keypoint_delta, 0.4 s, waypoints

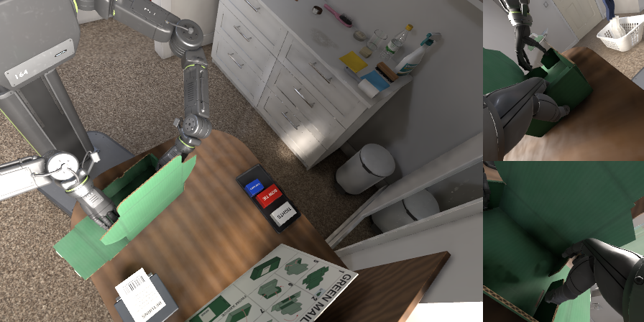R -204 816 246, 6 100 -5, 79 -8 -61, 75, tips 12 -1 104, 18 81 106, 3 91 104, -11 81 102, -23 80 90. L -69 867 421, -7 99 -9, 66 11 74, 4, tips 14 -43 102, 18 -59 104, 4 -60 104, -10 -59 102, -23 -69 92. Base. Camera 888, 19 86 48, 98 -22 0

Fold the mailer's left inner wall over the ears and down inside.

R500505499505497498488503510t500500500i500500500m501479501r500500500l500502499 L501500499495499497501500504t502477485i499511497m500503499r500504499l500503500 B500500500
